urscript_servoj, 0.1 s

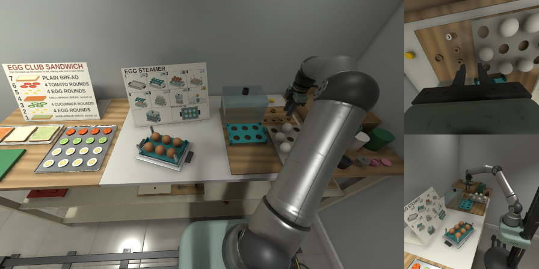R joints 36 40 12 71 -8 69 -110, 584 -302 118, 0 0 -100, -100 7 0, 28. Torso joints 478. Base. Head -2 49. Camera 10 147 626, 65 -3 -76, -4 -100 0
servoj([0.6316, 0.7059, 0.2094, 1.2415, -0.1409, 1.2102, -1.9218])
rq_move(191)
set_torso([0.478])
set_base([0.000, 0.000, 0.0000])
set_head([-0.0417, 0.8604])

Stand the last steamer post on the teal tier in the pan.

servoj([0.6398, 0.8660, 0.2080, 0.9669, -0.1676, 1.3208, -2.0155])
set_head([-0.0444, 0.8595])
